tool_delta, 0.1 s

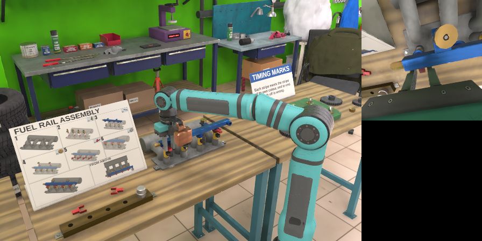R -61 707 1185, 1 100 -1, 83 0 56, 26. Base. Camera 816, -1 44 90, 100 2 0

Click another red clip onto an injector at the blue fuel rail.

R499500499500501500509 B500500500
